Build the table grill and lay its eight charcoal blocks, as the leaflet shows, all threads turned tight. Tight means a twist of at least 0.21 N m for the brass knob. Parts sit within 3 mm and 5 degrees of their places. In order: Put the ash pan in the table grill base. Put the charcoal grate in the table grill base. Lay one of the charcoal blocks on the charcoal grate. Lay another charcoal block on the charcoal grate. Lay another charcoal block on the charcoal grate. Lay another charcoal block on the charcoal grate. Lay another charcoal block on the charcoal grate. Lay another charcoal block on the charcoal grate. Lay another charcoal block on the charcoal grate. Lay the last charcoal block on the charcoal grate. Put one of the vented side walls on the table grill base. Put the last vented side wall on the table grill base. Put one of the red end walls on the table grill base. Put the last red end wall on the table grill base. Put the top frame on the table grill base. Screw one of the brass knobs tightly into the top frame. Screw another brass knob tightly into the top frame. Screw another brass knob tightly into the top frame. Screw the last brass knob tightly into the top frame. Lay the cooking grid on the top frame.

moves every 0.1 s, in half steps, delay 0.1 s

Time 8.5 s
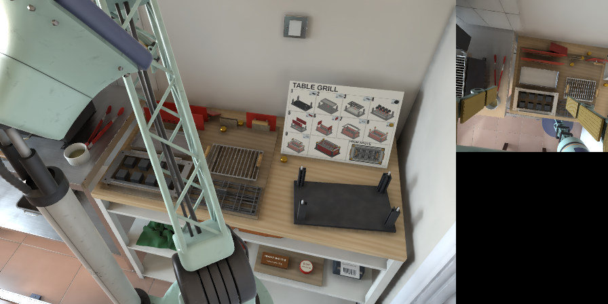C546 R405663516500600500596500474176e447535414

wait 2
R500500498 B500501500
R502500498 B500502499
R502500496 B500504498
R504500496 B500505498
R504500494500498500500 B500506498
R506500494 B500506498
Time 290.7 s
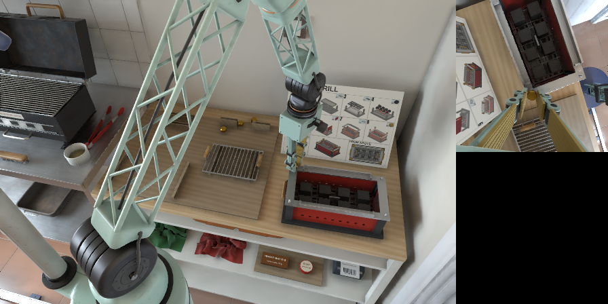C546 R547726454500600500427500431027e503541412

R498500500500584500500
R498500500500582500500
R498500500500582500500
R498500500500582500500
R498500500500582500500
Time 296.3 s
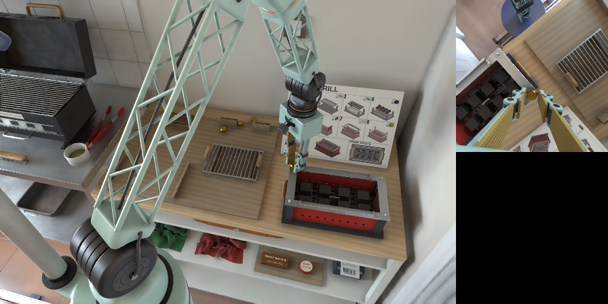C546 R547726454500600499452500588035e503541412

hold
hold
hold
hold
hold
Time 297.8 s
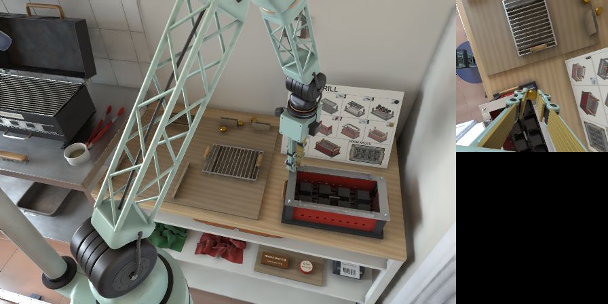C546 R547726454499600500569500572025e503541412

R500500498498584500500
R500500498498584500500
R500500498500584500500
R500500498500584500500
R500500498498584500500
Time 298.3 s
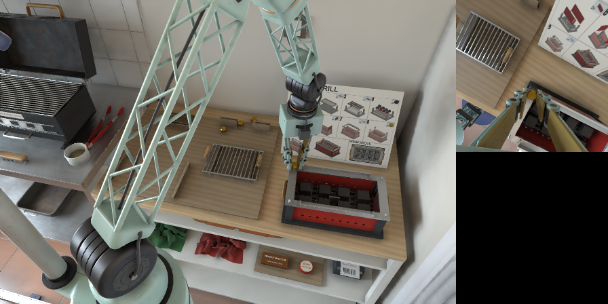C546 R547726454500600500600500503025e503541412

R500500498498582500500
R500500498500582500500
R500500498500584500500
R500500498500584500500
R500500498500584500500
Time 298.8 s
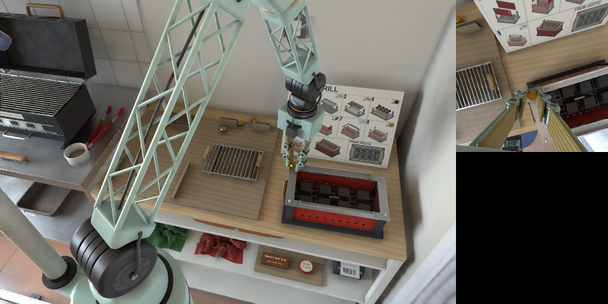C546 R547726454500600500574500432025e503541412

R500500498498582500500
R500500498498582500500
R500500498500584500500
R500500498500584500500
R500500498498582500500
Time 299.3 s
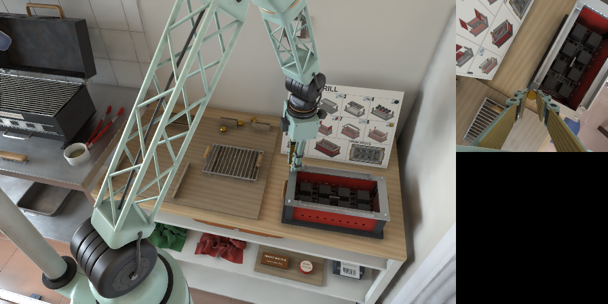C546 R547726454500600500505500400025e503541412

R500500498498582500500
R500500498500582500500
R500500498500584500500
R500500498500584500500
R500500498500584500500
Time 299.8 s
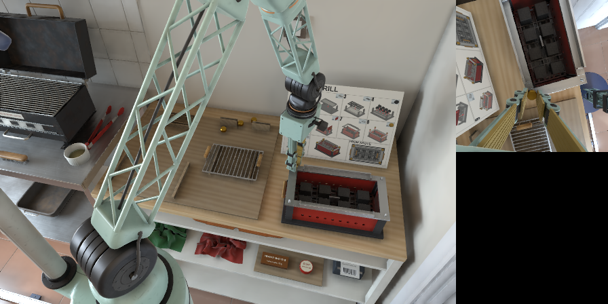C546 R547726454500600500434500425025e503541412

R500500498498582500500
R500500498500582500500
R500500498500582500500
R500500498500584500500
R500500498498584500500
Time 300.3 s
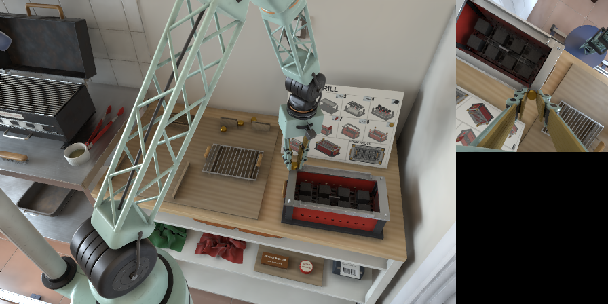C546 R547726454500600500400500493025e503541412

R500500498500582500500
R500500498500568500500
R500500498500550500510
R500500498498528502500
R500500498500510500500
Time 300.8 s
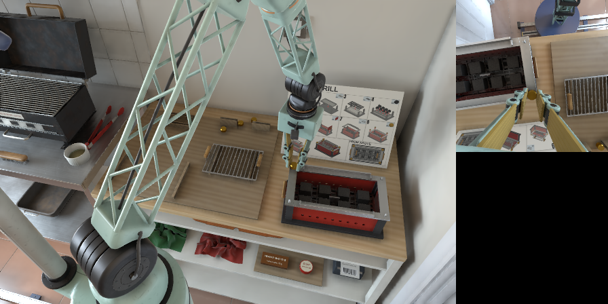C546 R547726454500600500414500551028e503541412

R500500502500502500500
hold
R500500500500478500500
R500500500500444500500
R500500500500422500500
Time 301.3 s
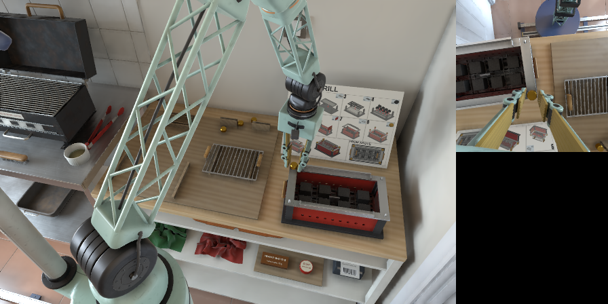C546 R547726453500600500410500543036e503541412

R500500500500416500500
R500500500500418500500
R500500500500418500500
R500502500500418500500
R500500500500418500500
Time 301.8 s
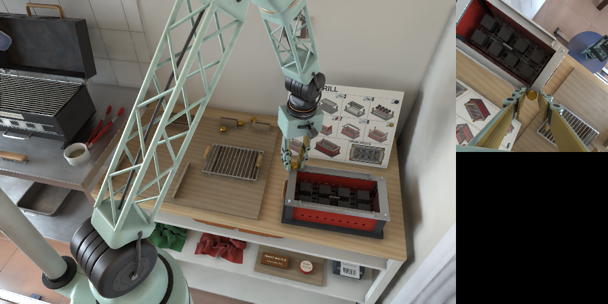C546 R547726454500600500405500468036e503541412

R500500500500418500500
R500500500500418500500
R500500500500418502500
R500500500500416502500
R500500500500418500500
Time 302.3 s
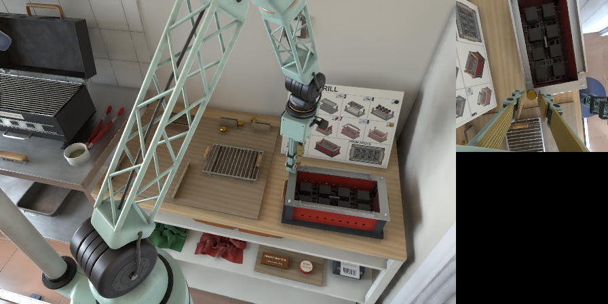C546 R547726454500600500455499411036e503541412

R500500500500418500500
R500498500500418500500
R500500500500418500500
R500500500500418500500
R500500500500418500500
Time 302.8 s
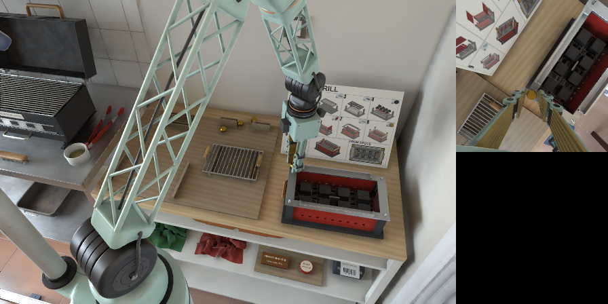C546 R547726454500600500530500405036e503541412

R500500500500418500500
R500500500500418500500
R500500500500418500500
R500500500500418500500
R500500500500416500500
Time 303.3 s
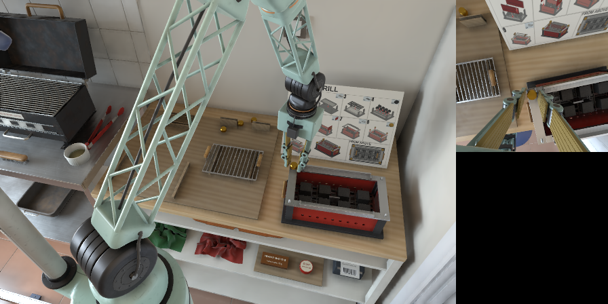C546 R547726454500600500588500453036e503541412

R500500500500418500500
R500500500500418502500
R500500500500418502500
R502500500500418500500
R500500500500418500500
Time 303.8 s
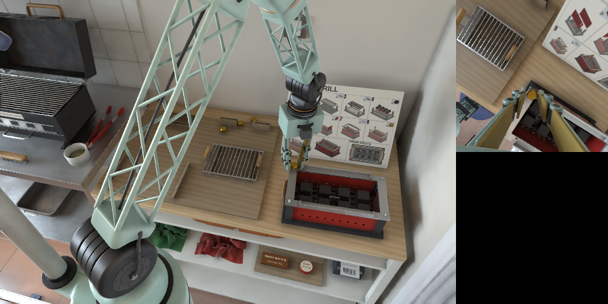C546 R547726454499600499596501528036e503541412

R498498500500418500500
R500500500500418500500
R500500500502418500500
R500500500502416500500
R500500500500418500500
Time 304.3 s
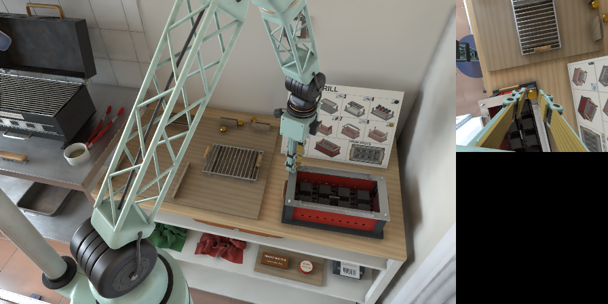C546 R547726454500600500549500587036e503541412

R500500500500418500500
R500500500500418500500
R500500500500418500500
R500500500500424500500
R500500500500442500500
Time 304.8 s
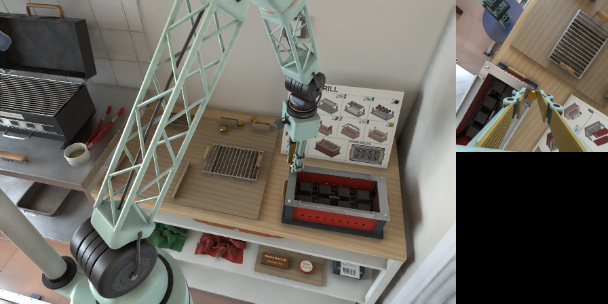C546 R547726454500600500475500597036e503541412

R500500500500464500500
R500500500500484500500
hold
hold
R500500500500502500464
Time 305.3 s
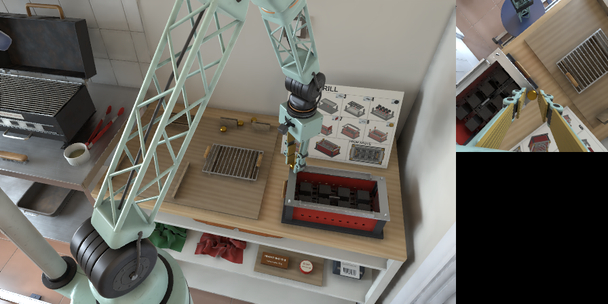C546 R547726454500600500453500588036e503541412

R500500500
hold
hold
hold
hold
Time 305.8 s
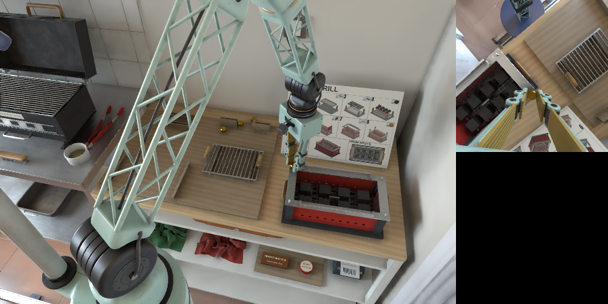C546 R547726454500600500453500588027e503541412

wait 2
R500500500500534500500
R500500500500568500500
R500500500500582500500
R500500498500582500500
R500500498500582500500
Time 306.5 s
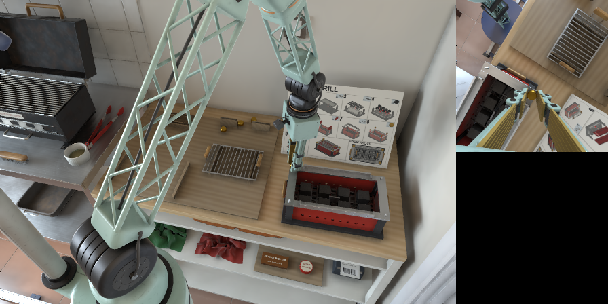C546 R547726454500600500492500600027e503541412

R500500498500582500500
R500500498500582500500
R500500498500582500500
R500500498500584500500
R500500498500582500500
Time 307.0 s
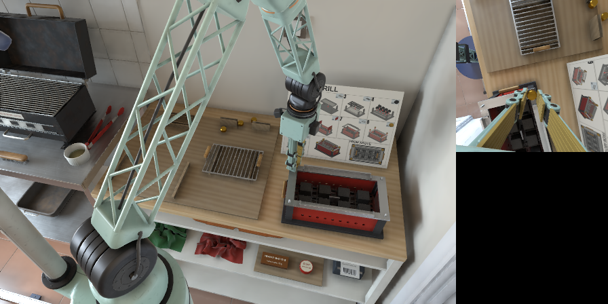C546 R547726454500600500564500577027e503541412

R500500498500582500500
R500500498500582500500
R500500498500582500500
R500500498498582500500
R500500498498582500500
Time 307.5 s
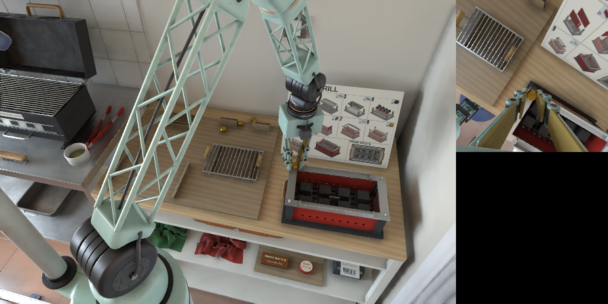C546 R547726454500600500599500511027e503541412

R500500498500584500500
R500500498500582500500
R500500498500582500500
R500500498498582500500
R498500498500582500500
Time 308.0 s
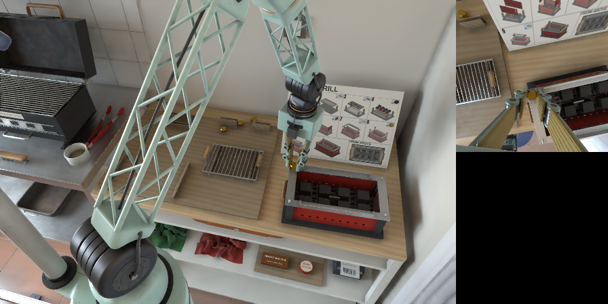C546 R547726454500600500579500438027e503541412

R498500498500582500500
R498500498500582500500
R498500498498584500500
R498500498498584500500
R498500498500582500500
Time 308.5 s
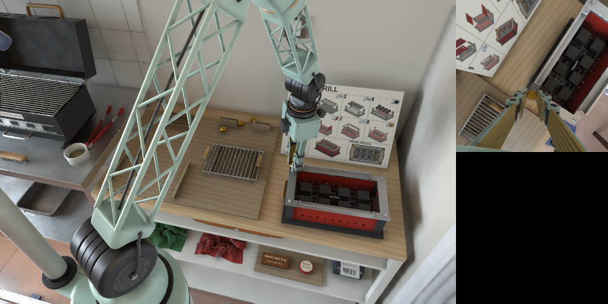C546 R547726454500600500513500401027e503541412

R500500498500582502500
R500500498500582502500
R498500498500584500500
R498500500498582498500
R498500500498580500500
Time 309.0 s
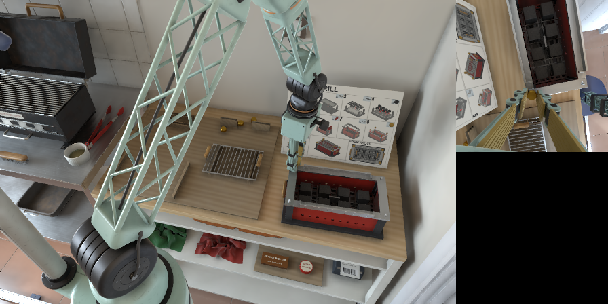C546 R547726454499600500439500421027e503541412

R500500500502582502500
R500500498502584500500
R500500498498582500500
R500500500498580500500
R500500500500582500500
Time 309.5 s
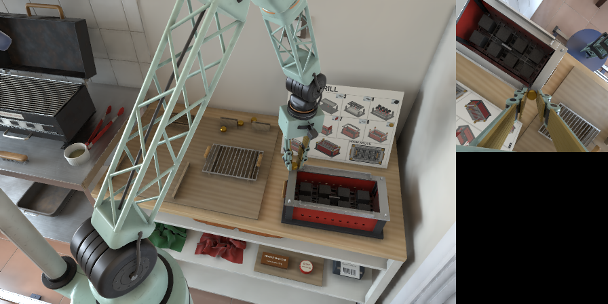C546 R547726454500600500401500485026e503541412

R498500500502584500500
R500500500500570500500
R500500500498548500510
R500500500498526500509
R500500500500510500500
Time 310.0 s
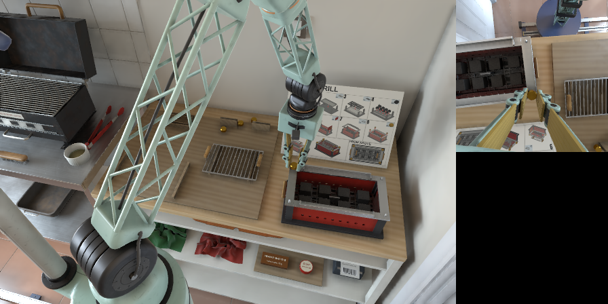C546 R547726454500600500413500549026e503541412

hold
hold
R500500500500478500500
R500500500500446500500
R500500500500424500500
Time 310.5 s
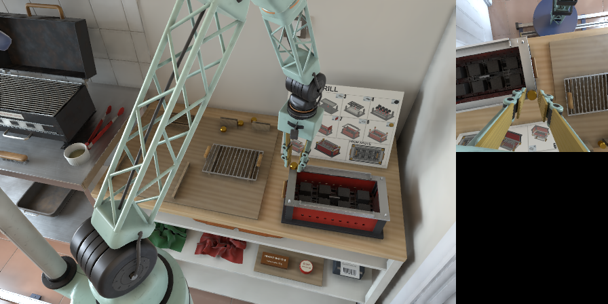C546 R547726454500600500412500548036e503541412

R500500500500416500500
R500500500500416500500
R500500500500418500500
R500500500500418500500
R500500500500418500500
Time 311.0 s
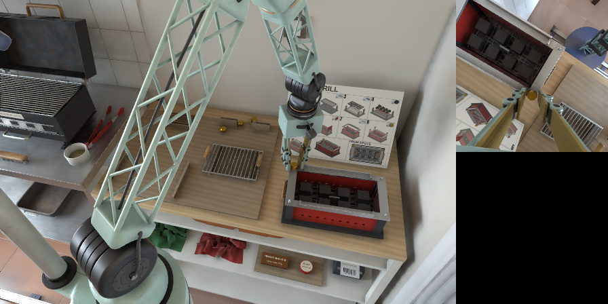C546 R547726454500600500403500476035e503541412

R500500500500418500500
R500500500500418500500
R500500500500416500500
R500500500500418500500
R500500500500418500500
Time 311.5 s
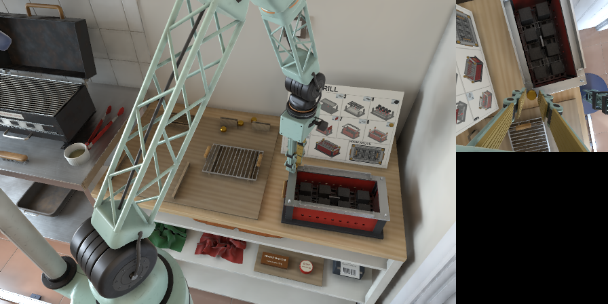C546 R547726454500600500448500415035e503541412

R500500500500418502500
R500500500500418502500
R500500500500418500500
R500498500500416500500
R500498500500418500500
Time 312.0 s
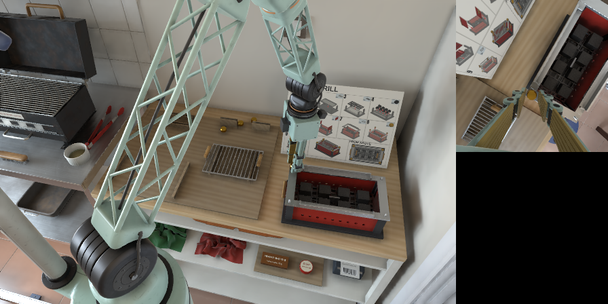C546 R547726454500600500522500403035e503541412

R500500500500418500500
R500502500500418500500
R500500500500418500500
R500500500500418500500
R500500500500418500500
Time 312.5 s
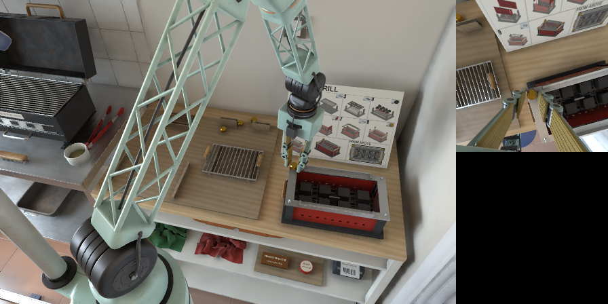C546 R547726454500600500584500446035e503541412

R500500500500418500500
R500500500500418500500
R500500500500418500500
R500500500500418500500
R500500500500416500500
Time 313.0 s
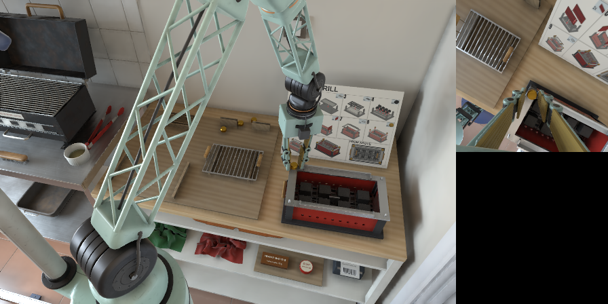C546 R547726454500600500598500520035e503541412

R500498500500418500500
R500500500500418502500
R500500500500418502500
R500500500500418500500
R500500500500418500500
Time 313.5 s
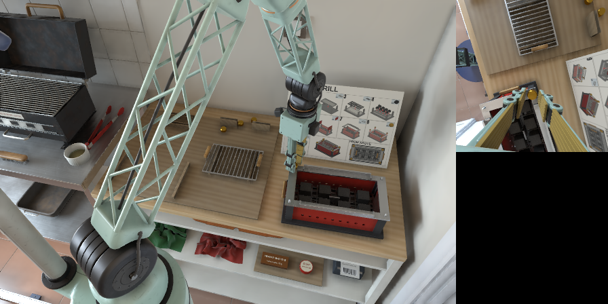C546 R547726454499600499556501583036e503541412

R500500500502418500500
R500500500502418500500
R500500500500418500500
R500500500500424500500
R500500500500442500500
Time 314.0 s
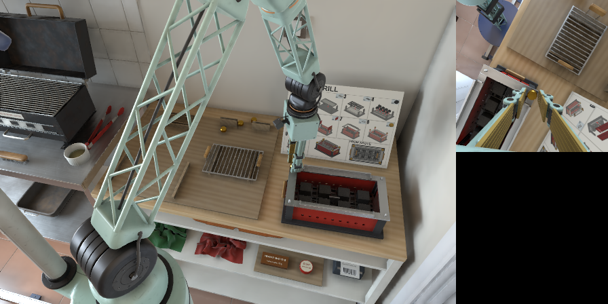C546 R547726454500600500482500598036e503541412

R500500498500464500500
R500500500500484500500
hold
hold
R500500500500500500465
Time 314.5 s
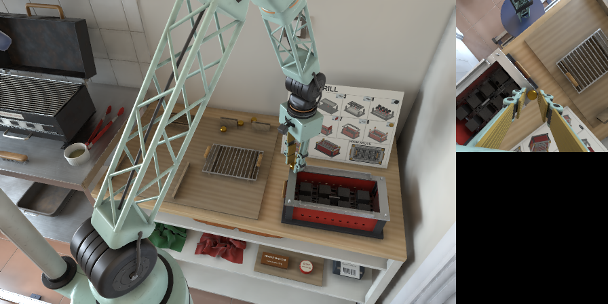C546 R547726454500600500453500588036e503541412

hold
hold
hold
hold
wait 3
R500500500500536500500
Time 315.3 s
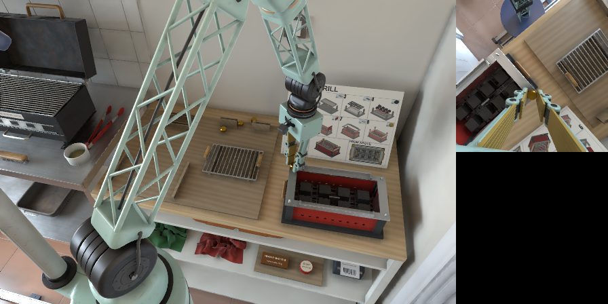C546 R547726454500600500453500588027e503541412

R500500500500570500500
R500500500500582500500
R500500498500582500500
R500500498500582500500
R500500498500582500500
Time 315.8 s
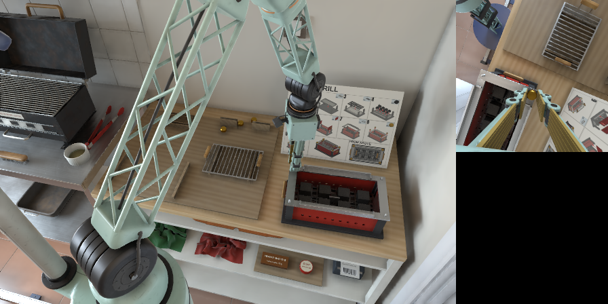C546 R547726454500600500507500600027e503541412

R500500498500582500500
R500500498500582500500
R500500498498582500500
R500500498498582500500
R500500498500584500500
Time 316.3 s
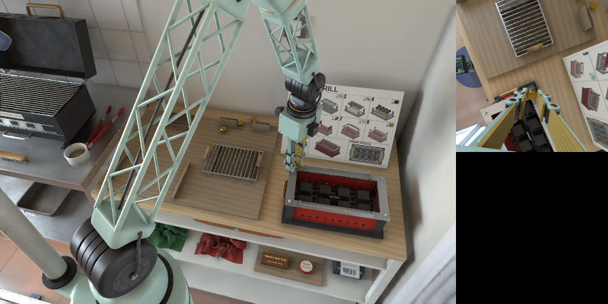C546 R547726454500600500575500567027e503541412

R500500498500582500500
R500500498500582500500
R500500498498582500500
R500500498500584500500
R500500498500582500500
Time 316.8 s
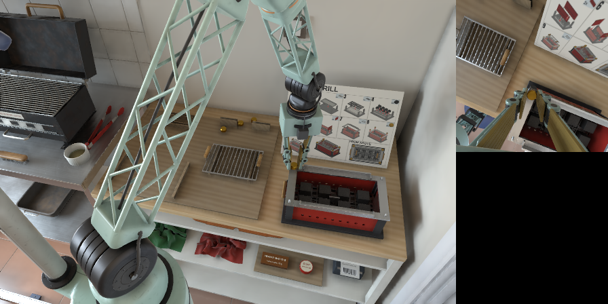C546 R547726454500600500600500495027e503541412

R500500498500582500500
R500500498498582500500
R498500498500582502500
R498500498500582500500
R498500498500584500500
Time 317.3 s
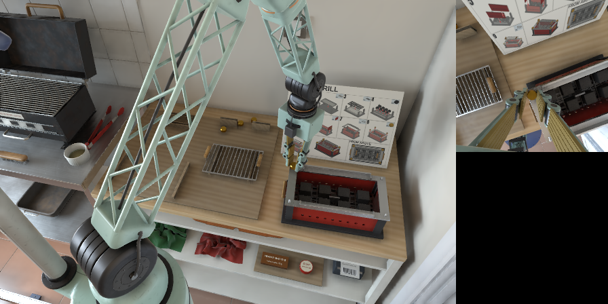C546 R547726454500600500568500427027e503541412

R498500498498584502500
R498500498498582502500
R498500498500582500500
R498500498500582498500
R498500498500582500500
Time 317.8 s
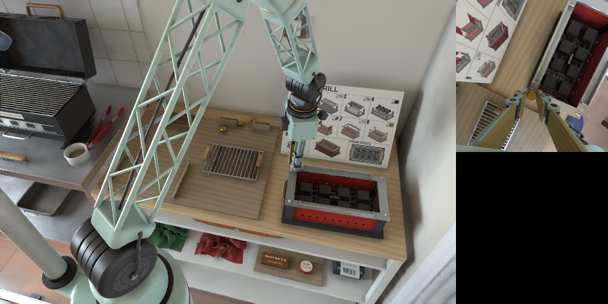C546 R547726454500600500497500400027e503541412

R498500500500582502500
R498500500500582502500
R498500500500584500500
R500500500500584500500
R500500500500582500500
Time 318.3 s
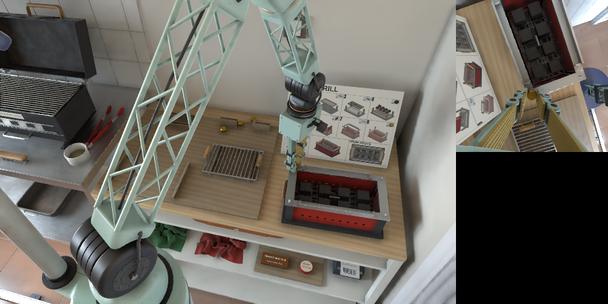C546 R547726454500600500428500430027e503541412

R500500500500582500500
R498500500500582500500
R500500500500582500500
R500500500500582500500
R500500500500582500500
